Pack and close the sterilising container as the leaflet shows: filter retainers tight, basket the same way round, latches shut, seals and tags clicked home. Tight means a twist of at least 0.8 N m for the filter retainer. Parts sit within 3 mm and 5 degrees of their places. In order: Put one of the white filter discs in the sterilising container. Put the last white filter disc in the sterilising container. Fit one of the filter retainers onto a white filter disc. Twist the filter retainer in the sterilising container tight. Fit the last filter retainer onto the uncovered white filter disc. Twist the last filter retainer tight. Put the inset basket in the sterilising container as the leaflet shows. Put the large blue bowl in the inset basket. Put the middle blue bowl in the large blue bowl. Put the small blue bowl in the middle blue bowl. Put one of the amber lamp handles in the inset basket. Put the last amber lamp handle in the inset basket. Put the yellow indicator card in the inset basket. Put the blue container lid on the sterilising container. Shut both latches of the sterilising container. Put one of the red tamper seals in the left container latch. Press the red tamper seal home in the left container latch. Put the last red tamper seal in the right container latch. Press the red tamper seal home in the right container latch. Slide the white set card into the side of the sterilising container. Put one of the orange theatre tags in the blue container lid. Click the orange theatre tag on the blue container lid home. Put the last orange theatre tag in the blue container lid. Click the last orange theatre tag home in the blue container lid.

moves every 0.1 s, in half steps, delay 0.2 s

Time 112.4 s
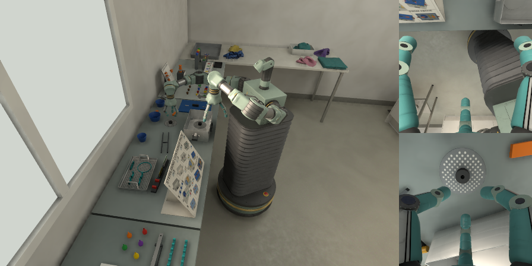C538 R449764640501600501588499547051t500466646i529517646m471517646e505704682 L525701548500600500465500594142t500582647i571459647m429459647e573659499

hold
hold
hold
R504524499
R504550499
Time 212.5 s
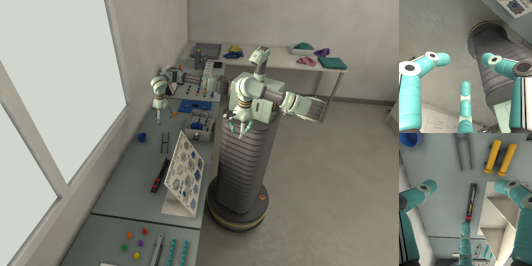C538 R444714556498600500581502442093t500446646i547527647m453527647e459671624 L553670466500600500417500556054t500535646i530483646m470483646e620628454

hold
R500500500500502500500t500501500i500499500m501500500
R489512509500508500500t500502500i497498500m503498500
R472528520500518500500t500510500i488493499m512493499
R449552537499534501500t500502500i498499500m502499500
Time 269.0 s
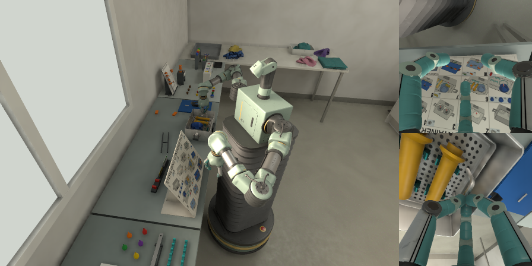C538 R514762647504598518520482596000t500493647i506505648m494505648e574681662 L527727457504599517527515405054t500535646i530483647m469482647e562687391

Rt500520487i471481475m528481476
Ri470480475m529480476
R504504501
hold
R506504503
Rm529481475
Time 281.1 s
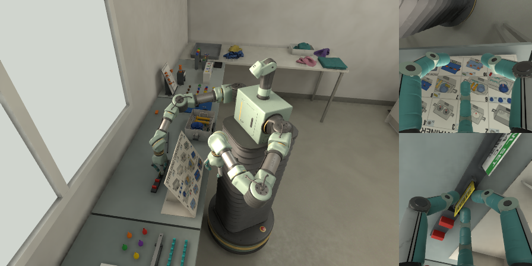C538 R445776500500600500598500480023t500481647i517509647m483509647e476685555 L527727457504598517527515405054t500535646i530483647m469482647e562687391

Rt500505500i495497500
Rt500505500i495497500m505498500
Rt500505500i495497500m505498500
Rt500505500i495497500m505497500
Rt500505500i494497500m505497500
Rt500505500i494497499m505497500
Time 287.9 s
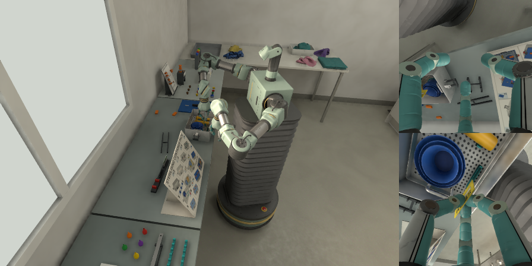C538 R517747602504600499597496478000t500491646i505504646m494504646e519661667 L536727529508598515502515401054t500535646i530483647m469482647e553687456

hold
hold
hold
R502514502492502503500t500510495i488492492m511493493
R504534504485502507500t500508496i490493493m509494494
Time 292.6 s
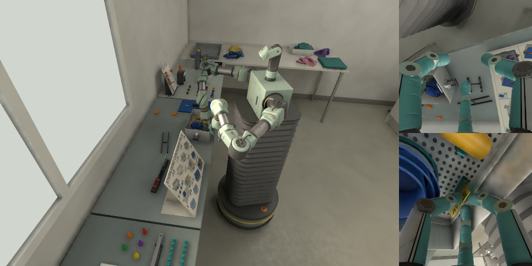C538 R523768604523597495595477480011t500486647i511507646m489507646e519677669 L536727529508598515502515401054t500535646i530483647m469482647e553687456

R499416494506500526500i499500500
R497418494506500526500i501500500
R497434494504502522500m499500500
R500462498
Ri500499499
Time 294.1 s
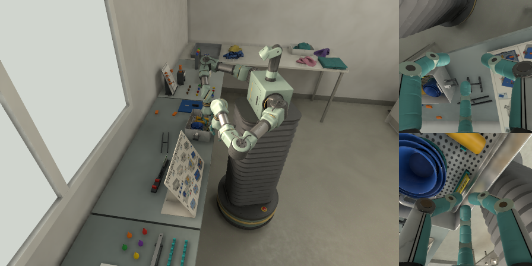C538 R523759604510600498597490479012t500486647i511507646m488507646e519669668 L536727529508598515502515401054t500535646i530483647m469482647e553687456

R504528502e495514490
R502516500e495504488
R502506500500500502500e497500492
R500498500501500506500e497500494
R498496502503500510500e498500496
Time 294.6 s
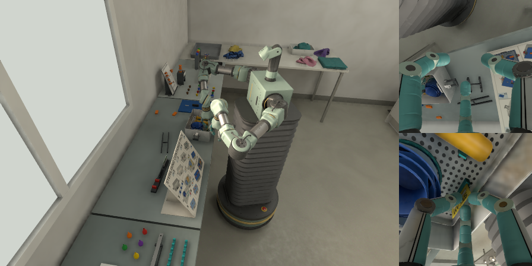C538 R523768605513599497597486479012t500486647i512506646m488507646e519675668 L536727529508598515502515401054t500535646i530483647m469482647e553687456

R496498502503500514500
R494498503503500514500
hold
hold
hold
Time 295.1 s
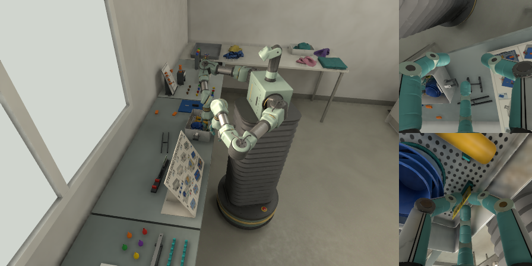C538 R522768605506600499598494479012t500486647i512506646m488507646e518675667 L536727529508598515502515401054t500535646i530483647m469482647e553687456

hold
R502494500i501500500
R502488500i501500501
R502474500
R502460500
R506436495
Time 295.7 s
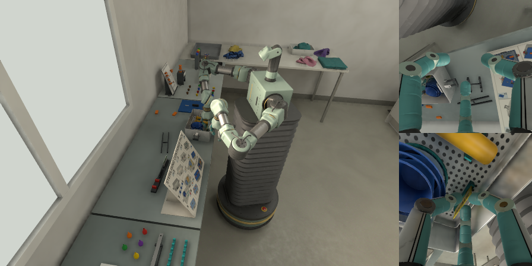C538 R521768605505600499598495479012t500486647i512507646m488507646e518675667 L536727529508598515502515401054t500535646i530483647m469482647e553687456

R507416491i499500499
R505416490
R505432492e504452496
R503460494
hold
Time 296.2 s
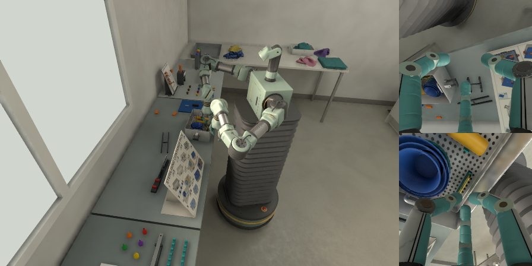C538 R522754604504600499598496479012t500486647i512507647m488507646e519666668 L536727529508598515502515401054t500535646i530483647m469482647e553687456

hold
R502498502
hold
R502500502
R502518504
R503542506
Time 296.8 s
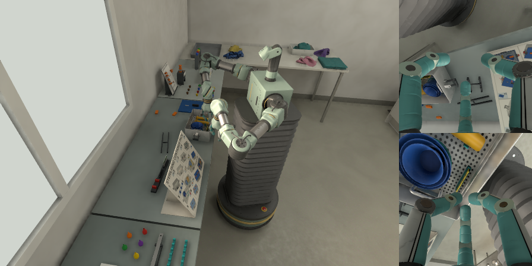C538 R522750603505600499598495479012t500486647i512507646m488507646e520662668 L536727529508598515502515401054t500535646i530483647m469482647e553687456

R503562508
R503570508
R503564508500500502500
R503552506
R502538504
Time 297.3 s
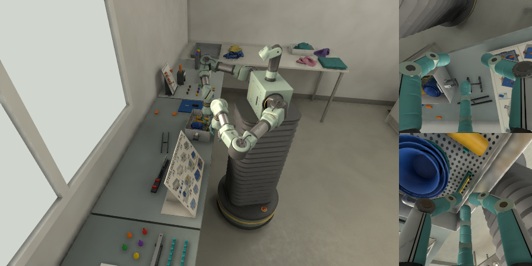C538 R522759604505600499598495479012t500486647i512507646m488507646e519669668 L536727529508598515502515401054t500535646i530483647m469482647e553687456

R504528502
R504516500
R504506500500500498500
R504500500497500490500
R504498502496500480500
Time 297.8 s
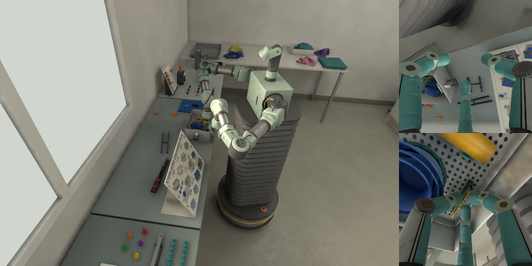C538 R522768605504600499598496479012t500486647i512507646m488507646e518675667 L536727529508598515502515401054t500535646i530483647m469482647e553687456

R506498501494500474500
R506498499494500472500e500504500
R506498499494500480500
hold
hold
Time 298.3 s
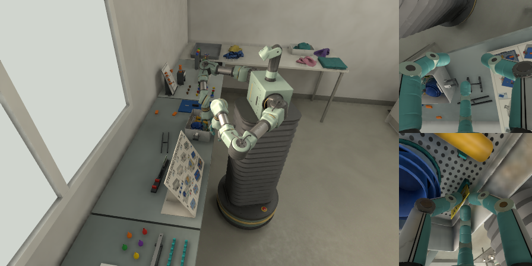C538 R523768605518598496596482480012t500486647i512507646m488507646e519676668 L536727529508598515502515401054t500535646i530483647m469482647e553687456

hold
R502492500
R502488500i501500501
R502472498500500502500
R502456498503500506500
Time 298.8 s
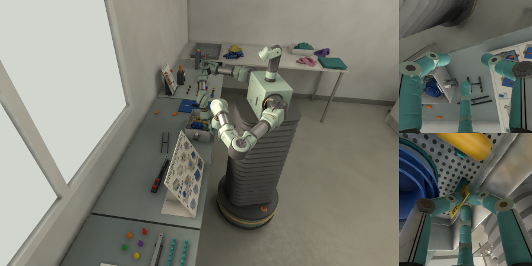C538 R523768605522597495595477480012t500486647i512507646m488507646e519676669 L536727529508598515502515401054t500535646i530483647m469482647e553687456

R500432496504500518500
R497416494506500526500
R497420492506500528500
R499436492506500522500
R500462496
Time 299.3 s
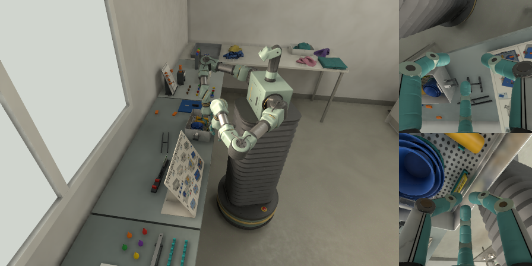C538 R523756604512599497597488480013t500486647i513507647m488507646e519668669 L536727529508598515502515401054t500535646i530483647m469482647e553687456

hold
R502494500500500502500
hold
hold
R502498502
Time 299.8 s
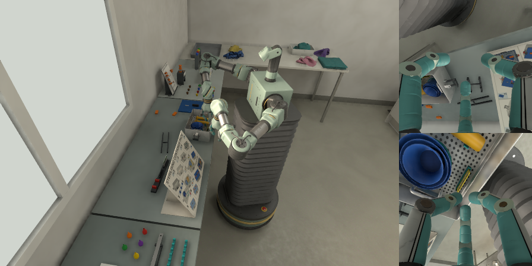C538 R522750603504600499598496479013t500486647i513507647m488507646e520662668 L536727529508598515502515401054t500535646i530483647m469482647e553687456

R501498506500502500500t500496499i503502499m497502500
R496498524500510500500t500488499i510506499m490506500
R489498553500522500500t500489500
R480498592502538500500
R471498623502552502500
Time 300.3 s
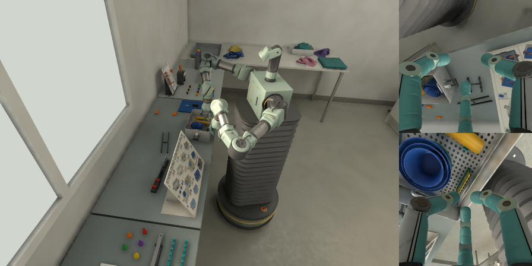C538 R521749605504600499597496476024t500479646i517510646m483510646e520662669 L536727529508598515502515401054t500535646i530483647m469482647e553687456

R466498643502560502500
R465498652502564502500e592508610
R465498652502564502500
R465498652504564502500e594524588
R465500652504564502500
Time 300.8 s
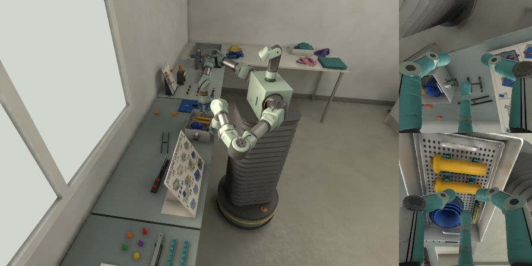C538 R514750633503600499580497440035t500474647i523513646m478513646e535664692 L536727529508598515502515401054t500535646i530483647m469482647e553687456

R463504652504564502500
R463512650502566502500
R465522648502566502500
R467536645502566502500
R468546641502564502500
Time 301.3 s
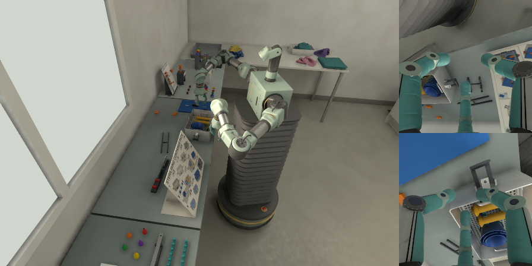C538 R506751666502600499542498409036t500474647i523513646m478513646e555669708 L536727529508598515502515401054t500535646i530483647m469482647e553687456

R469550631502560502500
R472550617502556504500
R478540588504544504500e488514495
R487530561502530502500e485508493
R493514533502516502500e486502495
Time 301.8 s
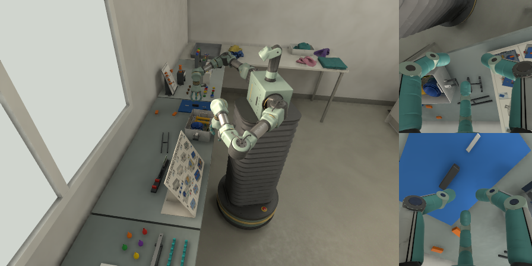C538 R499762695501600499497499400036t500474647i523513646m478513646e562675712 L536727529508599515502515401054t500535646i530483647m469482647e553687456

hold
hold
R504496498
hold
R504502498
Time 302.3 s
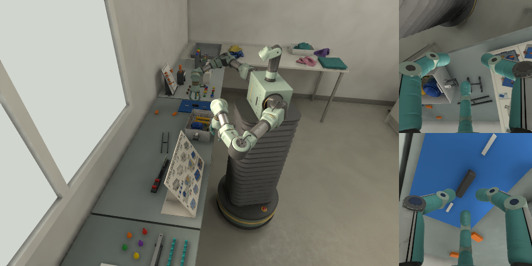C538 R497765702500600500487500401036t500474647i523513646m478513646e561676711 L536727529508599515502515401054t500535646i530483647m469482647e553687456

R504522496500502500500
R503546494500502498500
R503556494
R503556494
R502548496
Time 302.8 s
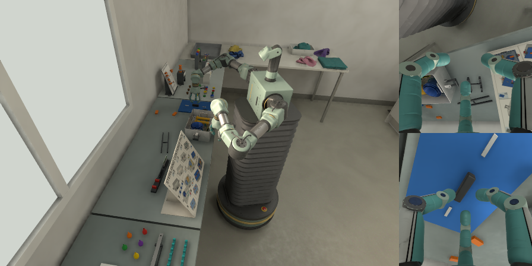C538 R497770701500600500486500401036t500474647i523513646m478513646e559677711 L536727529508599515502515401054t500535646i530483647m469482647e553687456

R504540498
R502524498
hold
hold
hold
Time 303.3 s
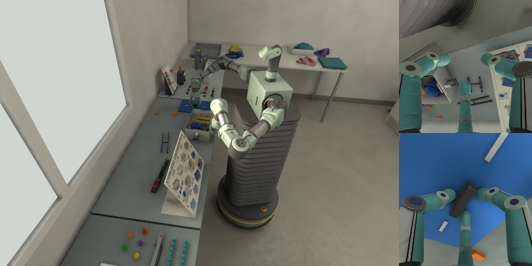C538 R497780701501600500486500401036t500474647i523513646m478513646e556681708 L536727529508599515502515401054t500535646i530483647m469482647e553687456

hold
hold
R504496498
R504496496
hold
hold
R502496498500502500500
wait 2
Rt500506500i496498500m504498500
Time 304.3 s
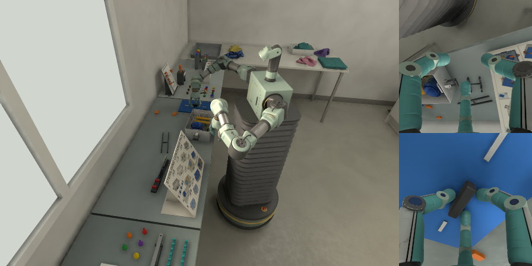C538 R497780700501600500486500401036t500474647i523513646m478513646e556682708 L536727529508599515502515401054t500535646i530483647m469482647e553687456

hold
Rm504498500
Rt500500499i496498500m504498500
Ri496498500m504498500
Rm504498500
